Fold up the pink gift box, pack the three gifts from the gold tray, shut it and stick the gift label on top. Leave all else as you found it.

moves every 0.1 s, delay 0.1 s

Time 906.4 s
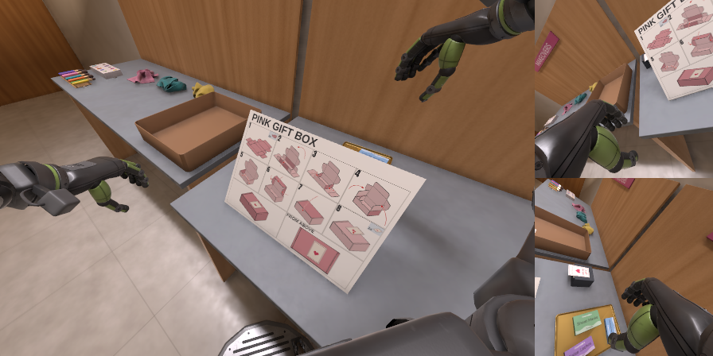C545 R580539358496599517477483596064t515508624i521586625m504586625r488586621l473589609e619555294 L426584320505598519473520406050t515486624i521421626m504420625r488421621l472418609e370564231

hold
R500501500500501500500t500501500i500499500m500499500r500499500l500499500
R504511506499504500500
R508522513498508500500
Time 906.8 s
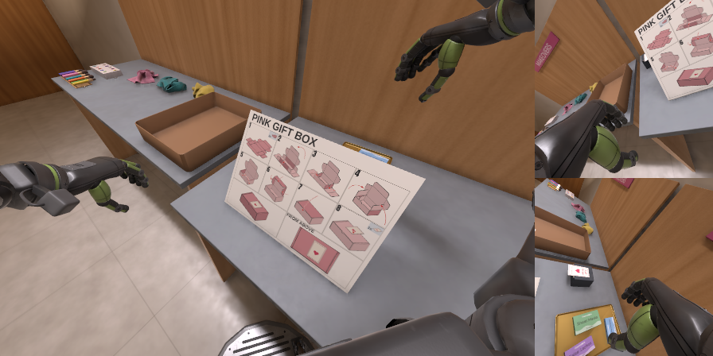C545 R581541360496599516480484597062t515508624i521586625m504586625r488586621l473588609e620556293 L426584320505598520473520406050t515486624i521421626m504420625r488421621l472418609e370564231

R512531519498512501500
R514537522498515501500
R515539523498515501500
R515538523498515501500
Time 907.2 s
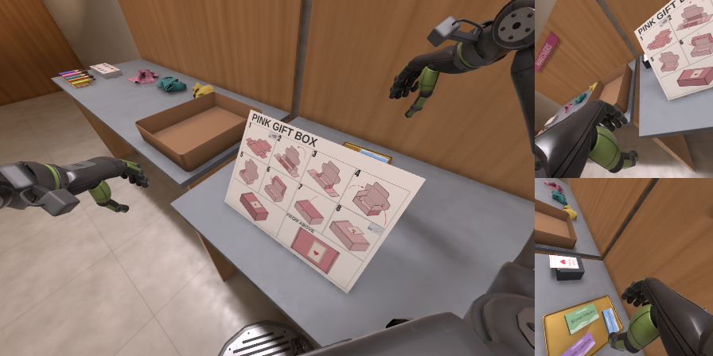C545 R587557369498599513500487599062t515508624i521585625m504585625r488585621l473588609e621560290 L426584320505598519473520406050t515486624i521421626m504420625r488421621l472418609e370564231

R515539523497516501500
R514539523497515500500
R514539523498515500500
R515539523498515501500
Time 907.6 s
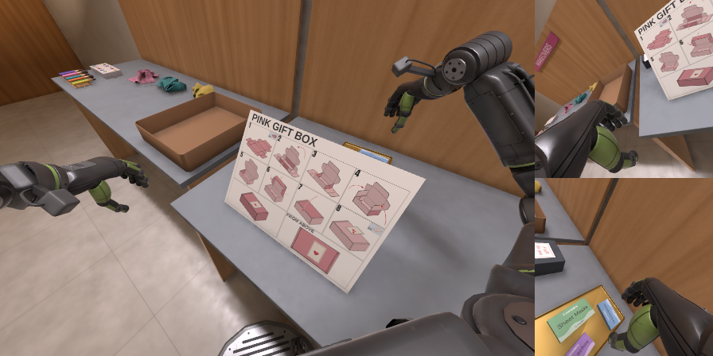C545 R594577380500600508526492596062t515508624i521585625m504585625r488585621l473588609e620565292 L426584320505598519473520406050t515486624i521421626m504420625r488421621l472418609e370564231

R515539523498515501500
R515538523498515500500
R515539523497516500500
R514538523497516500500
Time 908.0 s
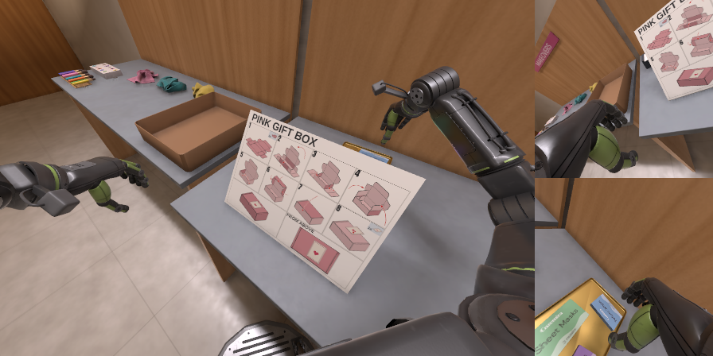C545 R601595391500600503548497588062t515508624i521585625m504585625r488585621l473588609e614571297 L426584320505598520473520406050t515486624i521421626m504420625r488421621l472418609e370564231

R514537523498515501500
R514535522498514501500
R511528517499511500500
R508520512499508499500
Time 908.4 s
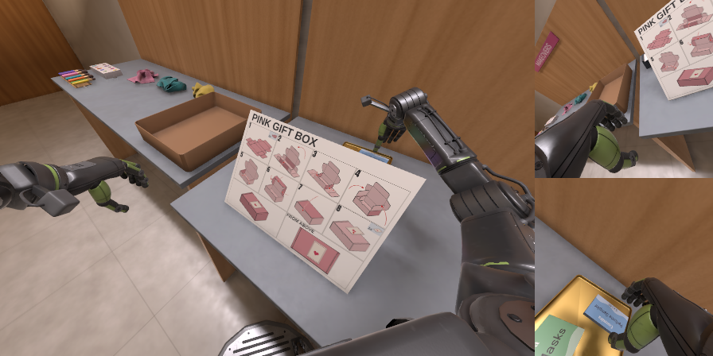C545 R606609398500600500562500578062t515508624i521585625m504585625r488585621l473588609e605576304 L426584320505598519473520406050t515486624i521421626m504420625r488421621l472418609e370564230

R504509506500505500500
hold
hold
hold
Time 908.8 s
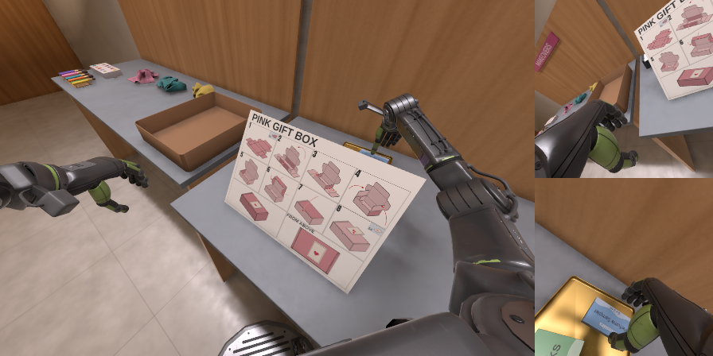C545 R607611400500600500566500576062t515508624i521585625m504585625r488585621l473588609e603576306 L426584320505598520473520406050t515486624i521421626m504420625r488421621l472418609e370564230

hold
hold
R500498500
R500498501
hold
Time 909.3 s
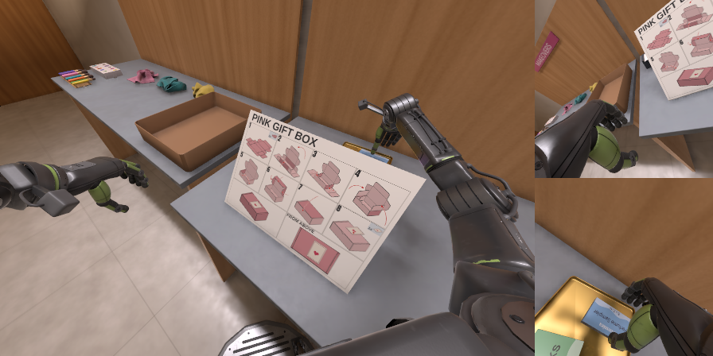C545 R607611400500600500565500576062t515508624i521585625m504585625r488585621l473588609e602576306 L426584320505598519473520406050t515486624i521421626m504420625r488421621l472418609e370564230

hold
hold
R499510498500499500500e502501498
R497521498
R498524498500499500500
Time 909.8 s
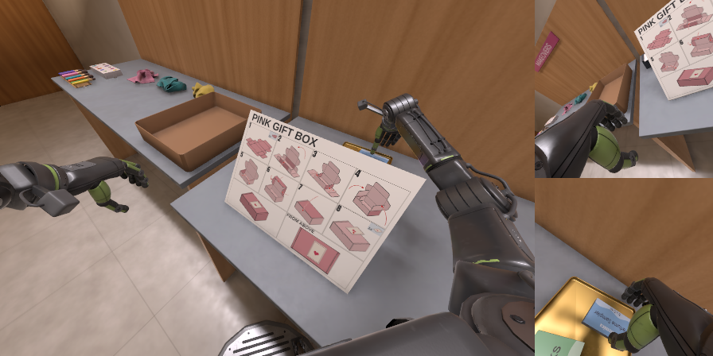C545 R607615400500600500565500576062t515508624i521585625m504585625r488585621l473588609e603577306 L426584320505598520473520406050t515486624i521421626m504420625r488421621l472418609e370564230

R498520499
R499515499
R500511499
hold
